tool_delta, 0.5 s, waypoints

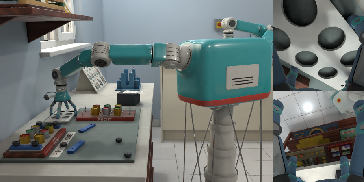R 543 200 1867, 0 100 0, -90 0 -43, 126, tips 0 -73 123, 72 0 123, 0 72 123, -72 0 123. L -392 437 1573, 0 100 0, -100 0 5, 112, tips 0 62 123, 97 0 108, 0 -64 123, -95 0 110. Base. Camera 457, 0 20 98, 100 2 0

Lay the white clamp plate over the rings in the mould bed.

R500500500 L500500499500500500482t500467499i491500507m500549495r509500506 B500500501
